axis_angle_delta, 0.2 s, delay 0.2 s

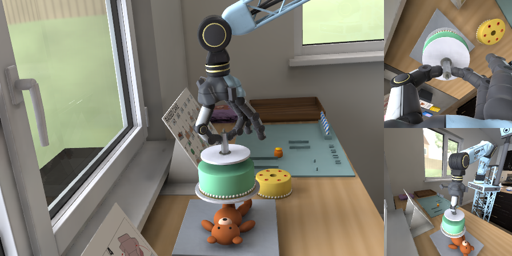R 697 552 1029, -2 -4 -100, -53 -85 4, 15, tips 0 -23 158, 30 94 176, 0 16 160, -30 94 176. Camera 235 1447 1398, 51 -81 -31, -86 -51 -9

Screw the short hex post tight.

position: 0.2 0.0 0.0; rotation: 0.00 0.00 1.00 33.3; gripper: 3.0; thumb: 0.0 -0.6 0.0; index: 0.0 2.0 -1.1; middle: 0.0 0.8 0.0; ring: 0.0 2.0 -1.1
